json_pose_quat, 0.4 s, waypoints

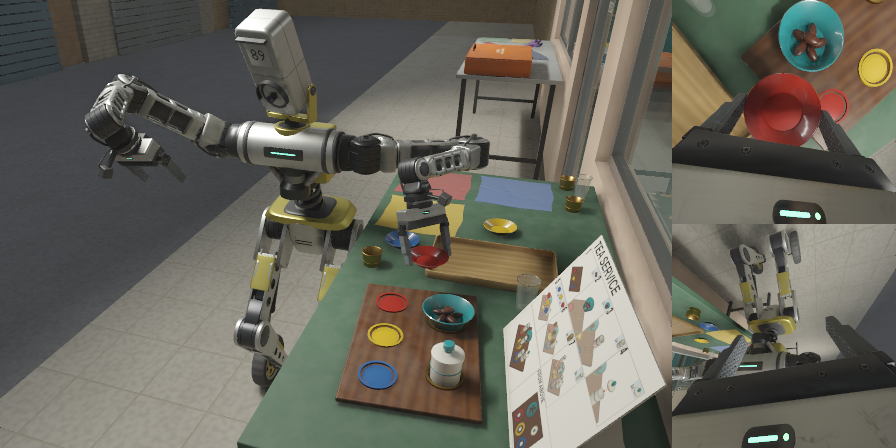R 369 -217 265, -57 17 -81, -10 -99 -14, 110. L 279 444 106, 31 29 -91, 67 -74 -1, 99. Base. Camera 1401 568 755, -85 -27 -45, -31 95 0
{"right": {"position": [0.369, -0.217, 0.265], "rotation": [0.083, -0.950, 0.025, 0.300], "gripper": 0.110}, "left": {"position": [0.279, 0.444, 0.106], "rotation": [0.081, -0.911, -0.351, -0.202], "gripper": 0.099}, "base": [0.000, 0.000, 0.000]}

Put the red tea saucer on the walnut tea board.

{"left": {"position": [0.350, 0.390, 0.101], "rotation": [0.055, -0.944, -0.248, -0.210], "gripper": 0.095}}
